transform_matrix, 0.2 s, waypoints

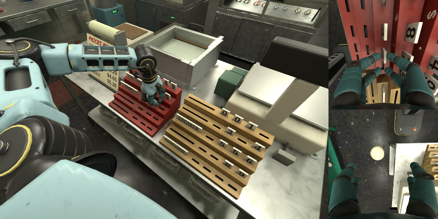R 375 -425 340, 0 0 -100, 0 100 0, 112, tips 19 -66 131, 19 66 131, -19 66 131, -19 -66 131. L 438 365 121, 15 -1 -99, 99 1 15, 12, tips 19 15 131, 19 -13 131, -19 -11 130, -19 11 130. Base. Head 39 50. Camera 112 49 598, 50 40 -77, 63 -78 0
right matrix: -1.000 0.000 -0.002 0.375 0.000 1.000 0.001 -0.425 0.002 0.001 -1.000 0.340; gripper: 0.112; thumb: 0.019 -0.066 0.131; index: 0.019 0.066 0.131; middle: -0.019 0.066 0.131; ring: -0.019 -0.066 0.131
left matrix: -0.007 0.989 0.150 0.438 1.000 0.008 -0.007 0.365 -0.008 0.149 -0.989 0.121; gripper: 0.012; thumb: 0.019 0.015 0.131; index: 0.019 -0.013 0.131; middle: -0.019 -0.011 0.130; ring: -0.019 0.011 0.130
base: 0.000 0.000 0.000
head: 0.680 0.874

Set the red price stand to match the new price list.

right matrix: -1.000 0.000 -0.001 0.375 0.000 1.000 0.001 -0.425 0.001 0.001 -1.000 0.340
left matrix: -0.007 0.989 0.145 0.429 1.000 0.008 -0.006 0.332 -0.007 0.145 -0.989 0.140; gripper: 0.016; thumb: 0.019 0.016 0.131; index: 0.019 -0.017 0.131; middle: -0.019 -0.015 0.130; ring: -0.019 0.014 0.130
base: 0.000 -0.001 0.000
